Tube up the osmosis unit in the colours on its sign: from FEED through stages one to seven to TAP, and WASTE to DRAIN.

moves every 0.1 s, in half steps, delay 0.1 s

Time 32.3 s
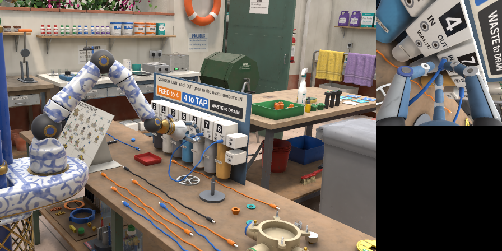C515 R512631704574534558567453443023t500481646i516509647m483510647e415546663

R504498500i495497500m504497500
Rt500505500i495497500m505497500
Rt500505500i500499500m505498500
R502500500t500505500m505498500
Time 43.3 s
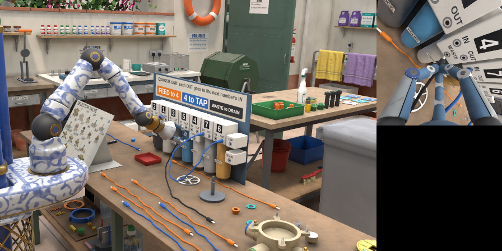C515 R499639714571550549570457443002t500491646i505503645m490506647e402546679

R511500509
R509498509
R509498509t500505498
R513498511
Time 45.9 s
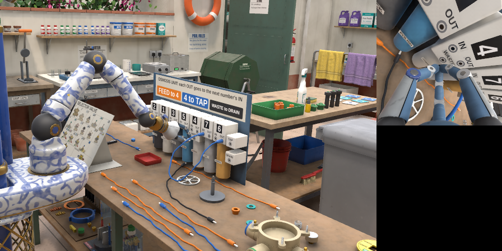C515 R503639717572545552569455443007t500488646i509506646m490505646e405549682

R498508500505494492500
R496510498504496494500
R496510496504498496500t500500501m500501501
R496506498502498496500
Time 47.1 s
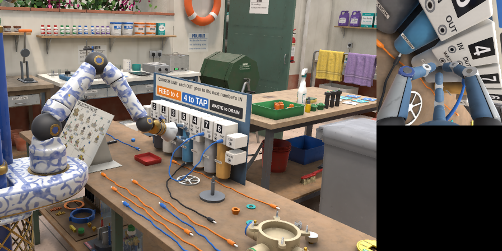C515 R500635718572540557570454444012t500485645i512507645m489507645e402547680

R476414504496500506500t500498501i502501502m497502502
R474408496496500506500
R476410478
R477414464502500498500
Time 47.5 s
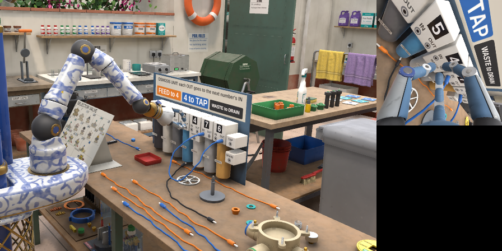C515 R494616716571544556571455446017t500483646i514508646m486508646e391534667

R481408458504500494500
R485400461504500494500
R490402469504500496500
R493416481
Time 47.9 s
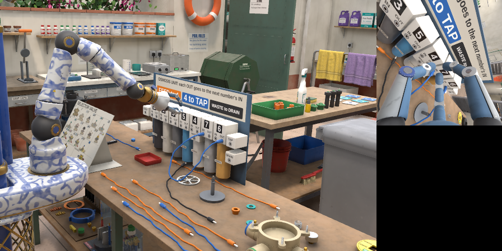C515 R491596708572540557569454444017t500483646i514508647m486508646e382526650

R497438492500500498500
R498458498
R500478500
R502492500
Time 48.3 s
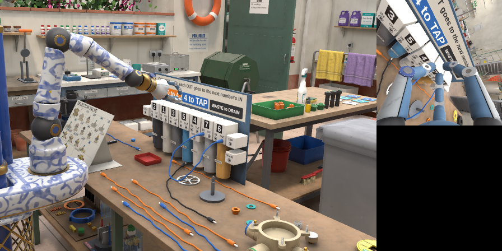C515 R490586707572539557569454444017t500483646i514508647m486508646e378525644

hold
hold
hold
R498504502500500502500
R496514504498498504500
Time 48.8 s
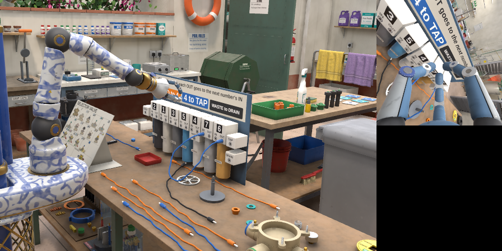C515 R491586707572539557569454444017t500483646i514508647m486508646e378525644

R496526506494498506500
R494540506487496509500
R489554507483496513500e517504509
R488566505481496515500e523506510
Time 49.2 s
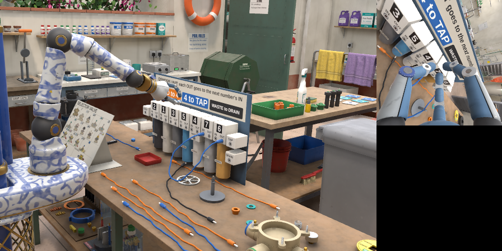C515 R489593708569546556573454449017t500483646i514508647m486508646e380525646

R488574501481498517500e527508512
R488582497479498516500e531510514
R493584491477498514500e537510513
R495582490477500514500e541512509
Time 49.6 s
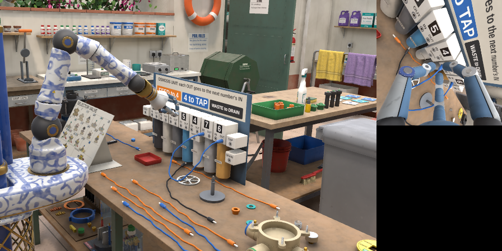C515 R487609708562562549578455457017t500483646i514508647m486508646e387527649

R499576490479500510500e544514505
R503568492481500507500e546516499
R506558496488498503500e549518494
R510546505
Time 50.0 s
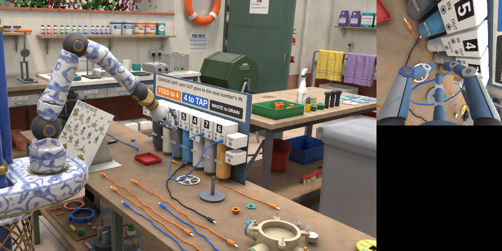C515 R487625706558572539581455463017t500483646i514508647m486508646e396530649

R511534513500496498500e547518483
R510520521506494496500e544516479
R510508529512492495500e540516473
R510496533516492495500e536516469
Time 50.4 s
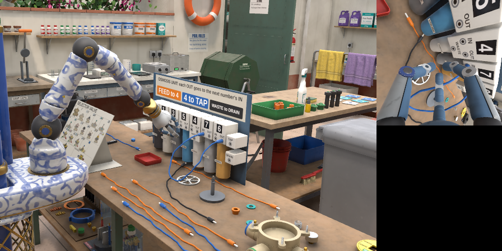C515 R489631710558570542582454465017t500483646i514508647m486508646e406534645

R507488535518490495500e533516466
R503482534520490495500e529514466
R502478532520492495500
R500478528518492495500
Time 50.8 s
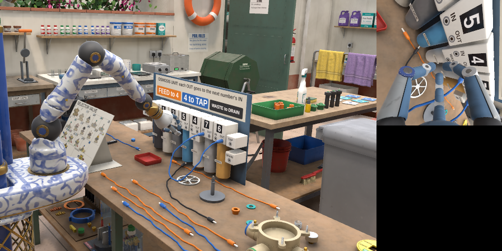C515 R490628717557562555582456464017t500483646i514508647m486508646e411537639

R498480522514494497500e514510477
R499484514510496499500e507504486
R497490508506496498500e505502490
hold
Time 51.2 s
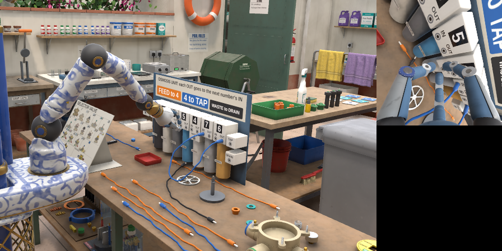C515 R490624722556555562583458463017t500483646i514508647m486508646e413538635

hold
R498504502
R494514506
R487530511
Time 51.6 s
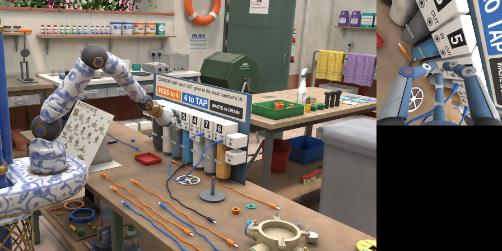C515 R490625722555555563583458463017t500483646i514508647m486508646e414538636

R479550516
R475566518
R475584516498500502500
R481596513
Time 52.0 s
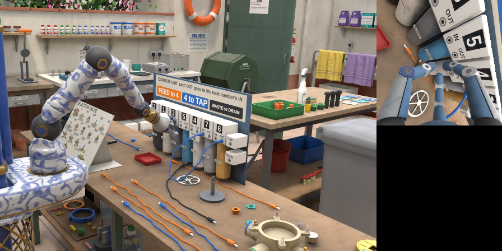C515 R485636725555555563583458463017t500483646i514508647m486508646e419543642

R496602500
R513600485
R524590478502500498500
R528576480
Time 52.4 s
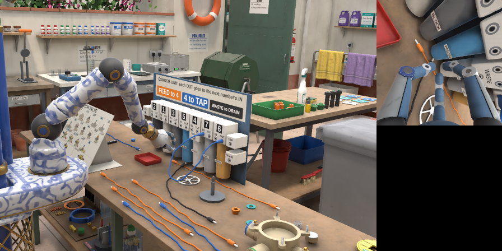C515 R485658724555556562583458464017t500483646i514508647m486508646e432557645

R523558486
R515542493
R506522496
hold
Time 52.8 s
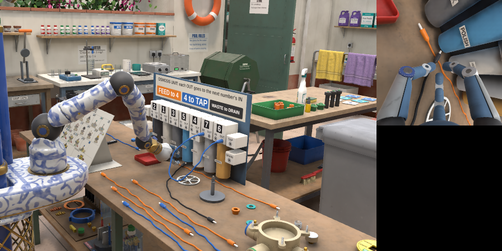C515 R490669722555555563583458463017t500483646i514508647m486508646e438565644

hold
hold
R511508509500494502500
R521518518498488502500
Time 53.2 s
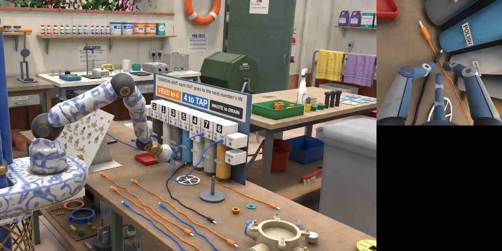C515 R490670723554555564584458465017t500483646i514508647m486508646e439566643

R529526520498484502500
R526526522498484502500
R521526518500486502500
R515522513500492500500
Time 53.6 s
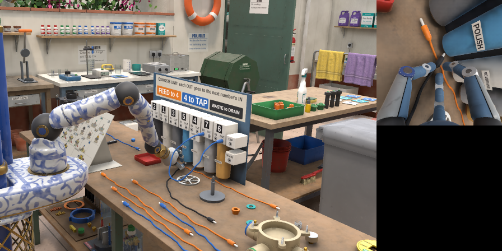C515 R496676727546557568588459475017t500483646i514508647m486508646e443575640

R510518507
R504516506t500502500i497499500m502499500
R500514502t500504501i496498500m504498500
R502514502i495498500m503497500
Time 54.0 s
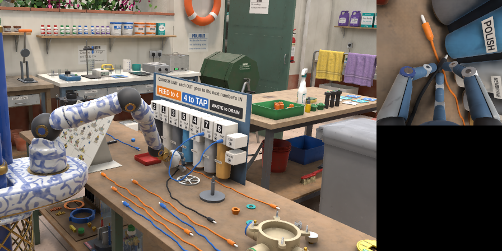C515 R496678728546556569588459476012t500488645i513508647m489509646e445579640

Rt500496501i500500499m503496500
R502510500t500497501i497498499m499499500
R498496496t500501500i493495497m503496498
R495476488t500504499i490493495m505495496
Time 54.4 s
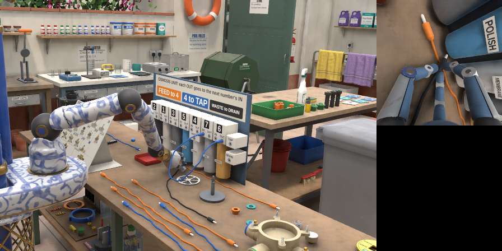C515 R497678728546556569588459476011t500488645i514509648m490507646e445579640

R491452481
R488438475
R486438473m505496497
R486442473i497498499
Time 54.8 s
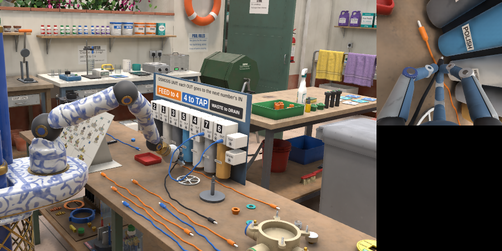C515 R494667723546556569588459475005t500489645i507504644m491506646e440568635

R488452477
R491466483
R495482492
hold
